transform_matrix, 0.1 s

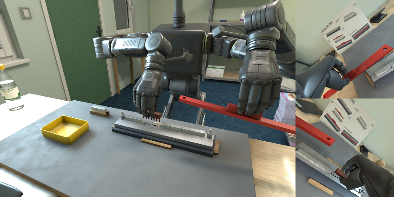R 585 60 899, 0 0 -100, 100 0 0, 10, tips 16 33 124, 20 58 125, 4 58 125, -12 56 122, -27 54 109. L 598 314 973, 0 0 -100, -100 0 0, 8, tips 14 -34 125, 21 -57 125, 5 -57 126, -13 -56 122, -27 -53 109. Base. Camera 1040 257 1190, -82 -38 -43, -40 91 -4
right matrix: -0.002 1.000 0.000 0.585 1.000 0.002 0.000 0.060 0.000 0.000 -1.000 0.899; gripper: 0.010; thumb: 0.016 0.033 0.124; index: 0.020 0.058 0.125; middle: 0.004 0.058 0.125; ring: -0.012 0.056 0.122; little: -0.027 0.054 0.109
left matrix: 0.001 -1.000 0.003 0.598 -1.000 -0.001 0.003 0.314 -0.003 -0.003 -1.000 0.973; gripper: 0.008; thumb: 0.014 -0.034 0.125; index: 0.021 -0.057 0.125; middle: 0.005 -0.057 0.126; ring: -0.013 -0.056 0.122; little: -0.027 -0.053 0.109
base: 0.000 0.000 0.000

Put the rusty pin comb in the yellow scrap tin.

right matrix: -0.001 1.000 0.000 0.596 1.000 0.001 0.000 0.033 0.000 0.000 -1.000 0.924; gripper: 0.000; thumb: 0.016 0.042 0.121; index: 0.020 0.052 0.123; middle: 0.004 0.055 0.124; ring: -0.012 0.054 0.121
left matrix: 0.001 -1.000 0.003 0.598 -1.000 -0.001 0.005 0.314 -0.005 -0.003 -1.000 0.974; gripper: 0.000; thumb: 0.013 -0.045 0.121; index: 0.021 -0.051 0.123; middle: 0.005 -0.054 0.124; ring: -0.012 -0.053 0.121; little: -0.028 -0.054 0.109
